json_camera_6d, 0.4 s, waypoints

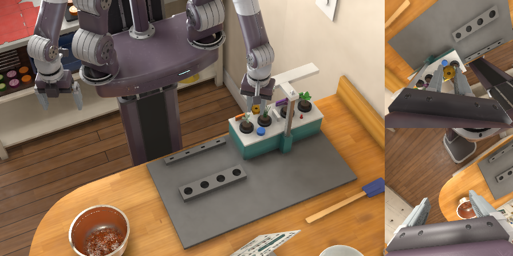R -389 -71 1570, 5 64 77, 100 0 -6, 94. L 201 -63 1640, 5 63 77, -95 -22 23, 28. Base. Camera 1519, -5 -63 -77
{"right": {"position": [-0.389, -0.071, 1.570], "rotation": [0.037, -0.771, 0.635, 0.998, 0.000, -0.058], "gripper": 0.094}, "left": {"position": [0.201, -0.063, 1.640], "rotation": [-0.316, 0.743, -0.589, -0.947, -0.217, 0.235], "gripper": 0.028}, "base": [0.000, 0.000, 0.000]}

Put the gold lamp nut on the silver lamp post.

{"right": {"position": [-0.389, -0.071, 1.570], "rotation": [0.037, -0.772, 0.635, 0.998, 0.000, -0.058], "gripper": 0.094}, "left": {"position": [0.260, -0.113, 1.612], "rotation": [0.051, 0.773, -0.633, -0.997, 0.071, 0.006], "gripper": 0.000}, "base": [0.000, 0.000, 0.000]}
